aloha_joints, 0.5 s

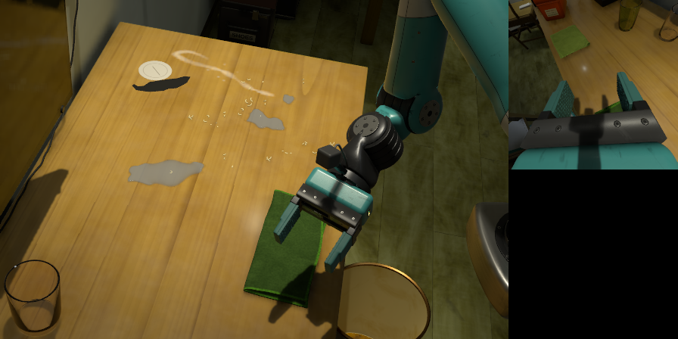R joints 60 55 141 -59 12 64, 527 -167 147, 57 71 -43, 79 -61 4, 71. Torso joints 663. Camera 729 520 932, -12 -72 -68, -99 7 10
[1.048, 0.954, 2.461, -1.035, 0.203, 1.116, 0.76, 0.663]

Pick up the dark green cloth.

[0.985, 0.882, 2.462, -0.850, 0.054, 1.438, 0.76, 0.663]
